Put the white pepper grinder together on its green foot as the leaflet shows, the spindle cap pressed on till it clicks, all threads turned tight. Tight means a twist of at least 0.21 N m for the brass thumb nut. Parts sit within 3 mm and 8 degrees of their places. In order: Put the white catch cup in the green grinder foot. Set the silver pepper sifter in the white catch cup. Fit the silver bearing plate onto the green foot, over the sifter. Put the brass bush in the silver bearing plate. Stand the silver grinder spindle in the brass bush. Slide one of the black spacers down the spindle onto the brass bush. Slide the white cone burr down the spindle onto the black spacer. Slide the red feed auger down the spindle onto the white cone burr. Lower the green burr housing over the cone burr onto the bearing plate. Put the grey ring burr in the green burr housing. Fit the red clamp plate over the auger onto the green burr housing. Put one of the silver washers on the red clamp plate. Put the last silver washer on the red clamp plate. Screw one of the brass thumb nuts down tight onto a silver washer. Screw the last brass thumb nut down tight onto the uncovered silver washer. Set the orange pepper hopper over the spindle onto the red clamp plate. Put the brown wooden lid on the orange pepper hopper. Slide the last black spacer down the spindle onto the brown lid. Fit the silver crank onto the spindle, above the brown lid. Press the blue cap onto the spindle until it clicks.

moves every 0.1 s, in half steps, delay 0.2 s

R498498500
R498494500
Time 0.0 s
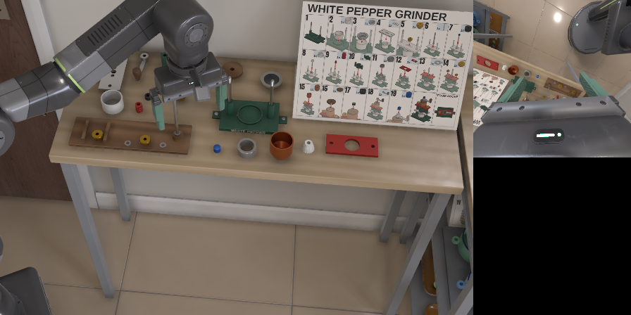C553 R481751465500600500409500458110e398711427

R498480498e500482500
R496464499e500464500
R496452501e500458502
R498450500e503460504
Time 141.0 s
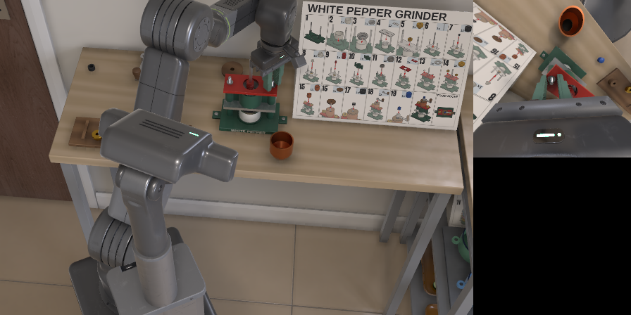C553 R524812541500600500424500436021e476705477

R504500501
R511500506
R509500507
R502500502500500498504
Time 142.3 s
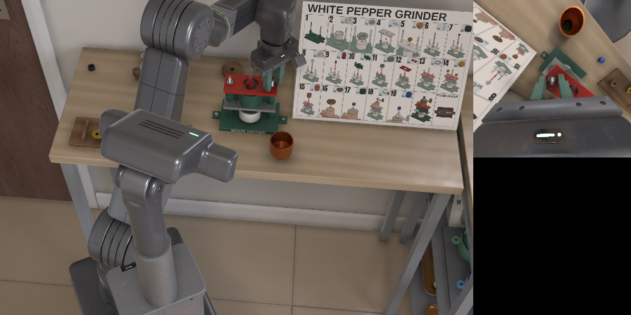C553 R524812541500600500424500436025e476706478

R495460497500498500500
R491444493500496500500
R477442481500492500500
R461452470500488500517
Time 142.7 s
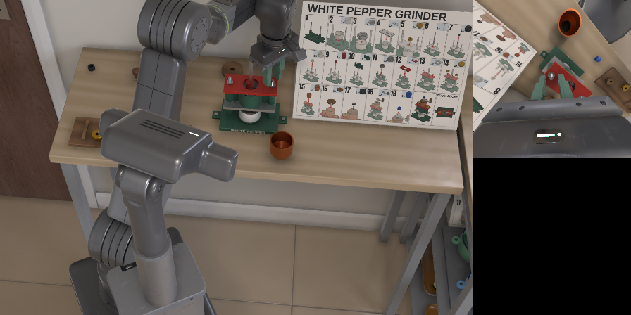C553 R524807541500600500424500435025e475704476

R441472457500480500500
R425490445500476500500
R418500440500474500500
R415504436500472500500
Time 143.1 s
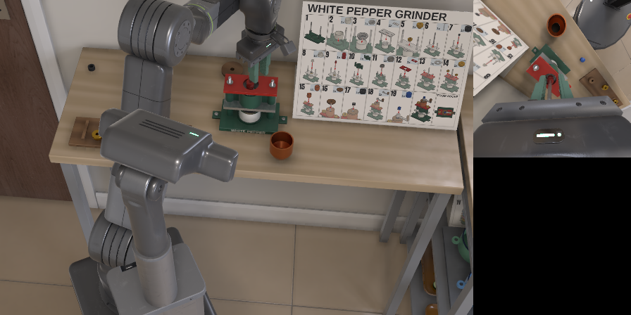C553 R513798534500600500433500426025e468698467

R415506436500470500500
R416508440500470500500
R416516452500472502500
R414524465500472502500
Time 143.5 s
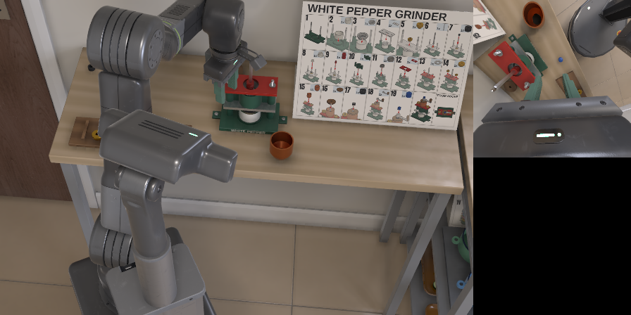C553 R494799521501600500450501413042e459691452

R414538481498472500500
R415550497498472500500
R416558507500472502500
R417560511500472502500
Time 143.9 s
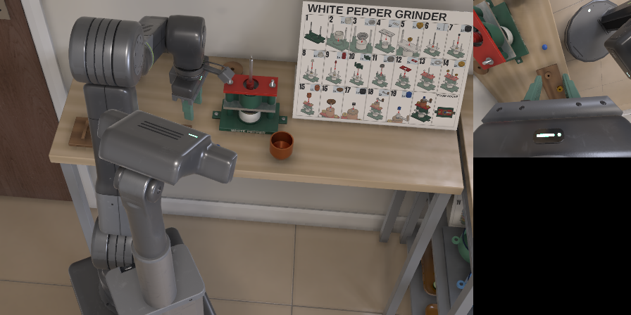C553 R475806515501600500471500404042e453689445

R417560513500472502500
R419562512500472502500
R431562511500474500500
R445558509500478500500
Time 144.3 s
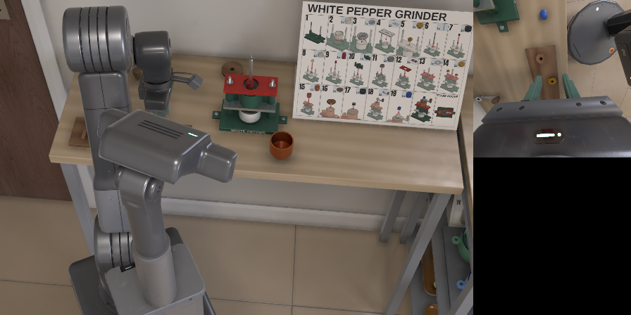C553 R457819517500600500492500400042e447692455

R464548505502484502500
R482536503502490502500
R494518499500494502500
R498504498
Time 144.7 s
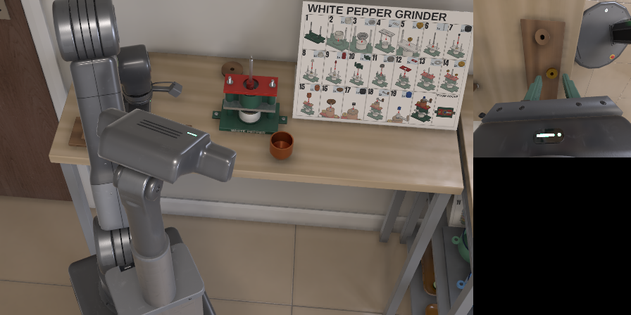C553 R446832519501600500507500400042e441696466

hold
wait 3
R502500500
hold
hold
